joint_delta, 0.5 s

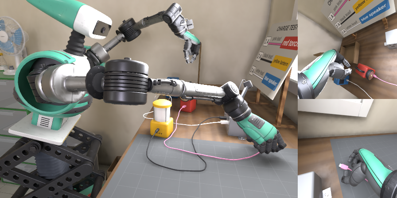R joints 120 41 -114 76 -119 58 -69, 760 -276 12, 32 25 -91, 58 -81 -2, 16, tips 17 25 106, 17 69 108, 6 44 74, -10 40 66, -21 39 59. L joints 147 20 -102 84 84 -99 74, 601 84 252, -3 20 -98, -93 -36 -4, 0, tips 15 -38 124, 17 -57 125, 6 -43 74, -10 -40 66, -22 -39 59. Torso joints 105. Base. Camera 363 -823 351, 5 95 -29, 100 -6 -1

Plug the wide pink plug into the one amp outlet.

R476488496482486481514500t500500500m500500499r500500500l500500500 L499499500498500501499501t500500500i500500500m500500499r500500500l500500500 B500500500
